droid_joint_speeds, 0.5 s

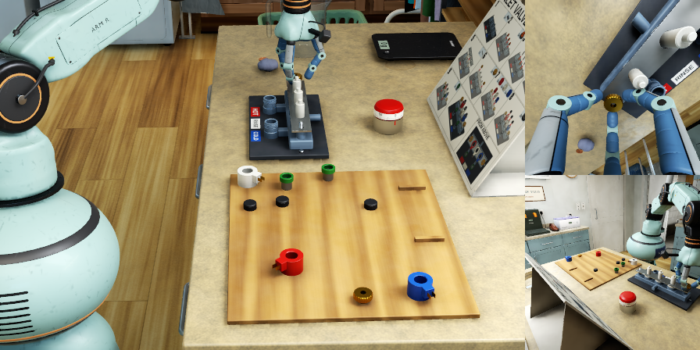R joints 46 61 40 6 74 -146, 472 -499 939, 1 0 -100, -15 99 0, 34, tips 0 -25 146, 21 12 146, -22 12 147. Torso joints 287. Base. Camera -1285 -414 1697, 87 0 -50, -1 -100 -2

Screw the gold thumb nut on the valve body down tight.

[0.00, 0.00, 0.00, 0.00, 0.00, 0.03, 0.83, 0.000, 0.015, 0.000, -0.011, -0.006, 0.000, 0.003, -0.002, -0.001, 0.000, 0.000, 0.000, 0.000]
